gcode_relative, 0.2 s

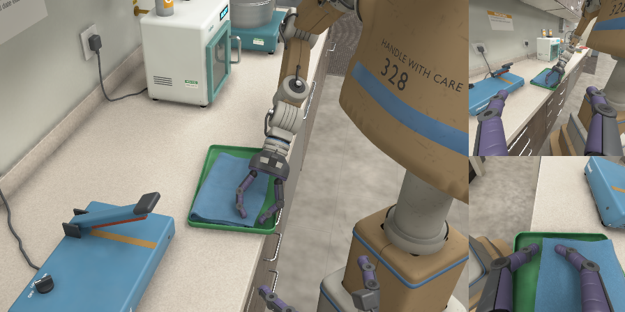R 272 -218 23, 61 41 -68, 70 -69 20, 25, tips 0 -21 146, 0 20 147. L 377 115 241, -23 -95 -20, -97 22 7, 126, tips 0 75 146, 0 -74 147. Camera 671 411 765, -39 -69 -61, -87 49 0

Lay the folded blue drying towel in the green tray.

T1 G91 G1 X1.7 Y-2.2 Z0.5 A0.0 B0.0 C0.0 S26.4
